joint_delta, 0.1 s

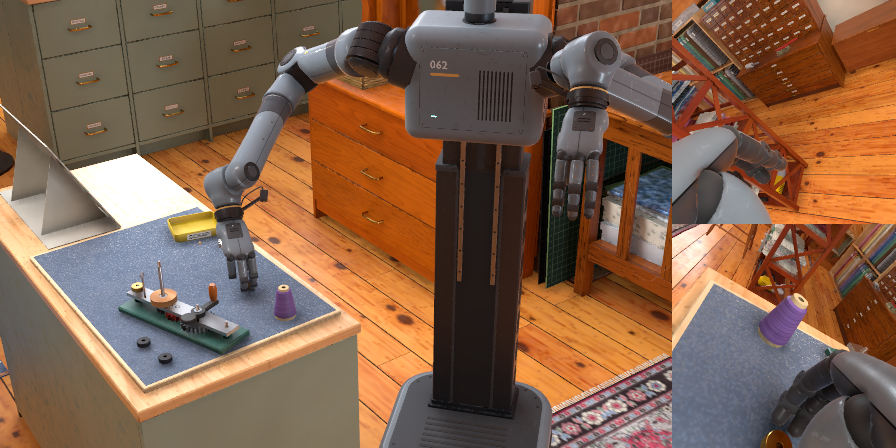R joints -50 53 15 114 88 -41 -54, 288 -468 34, 0 1 -100, 86 51 0, 33, tips 17 22 123, 26 71 124, 6 72 124, -13 40 67. L joints 44 64 -19 128 59 -98 53, 565 218 442, 0 1 -100, -100 1 0, 96, tips 17 13 122, 29 -106 123, 6 -107 125, -18 -107 121. Torso joints 719. Base. Camera 1977 253 1094, -85 -26 -45, -27 96 -3

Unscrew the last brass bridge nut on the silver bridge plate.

R466506543538507485521499t500500500i500500500m500500500r500500500 L499500501500500500500500 B500500500
